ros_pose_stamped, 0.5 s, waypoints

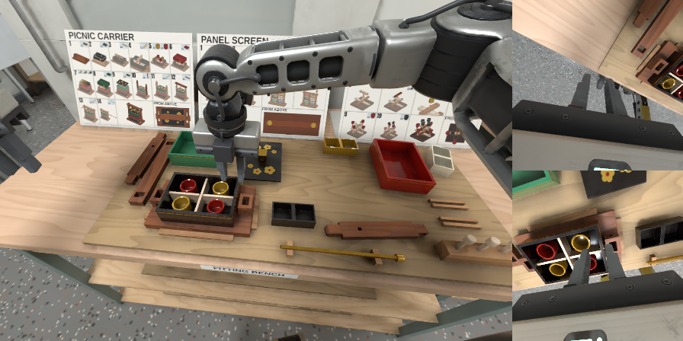R 430 -19 115, 0 0 -100, -28 -96 0, 25. L 439 330 194, -1 -1 -100, 0 -100 1, 24. Base. Head -10 46. Camera 119 -14 445, 68 -12 -72, -17 -98 0
right_pose: {position: {x: 0.4297, y: -0.0185, z: 0.1152}, orientation: {x: 0.990, y: -0.143, z: 0.000, w: 0.000}}
right_gripper: {position: 0.0251}
left_pose: {position: {x: 0.4389, y: 0.3302, z: 0.1935}, orientation: {x: 1.000, y: 0.001, z: -0.004, w: 0.003}}
left_gripper: {position: 0.0242}
base: {forward: 0.0000, left: 0.0000, turn_left: 0.000}
head: {pan: -0.175, tilt: 0.803}

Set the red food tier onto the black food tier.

right_pose: {position: {x: 0.4551, y: -0.2081, z: 0.1061}, orientation: {x: 0.988, y: -0.156, z: -0.001, w: 0.001}}
right_gripper: {position: 0.0239}
left_pose: {position: {x: 0.4390, y: 0.3303, z: 0.1935}, orientation: {x: 1.000, y: 0.001, z: -0.004, w: 0.002}}
head: {pan: -0.176, tilt: 0.804}
